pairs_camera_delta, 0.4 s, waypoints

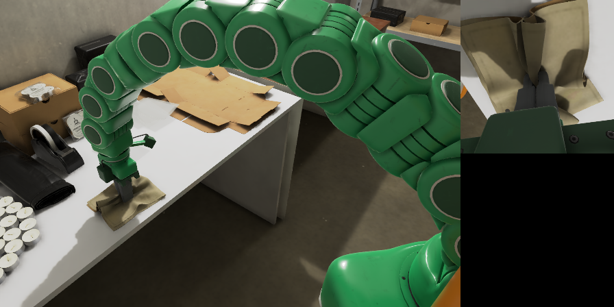R -268 105 884, 0 79 62, -74 -42 53, 5. Camera 1398, 1 -78 -62

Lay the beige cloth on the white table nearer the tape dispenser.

position x=+56 y=-36 z=+47 rotation rx=+0.2 ry=+0.3 rz=-0.3 grip=-4
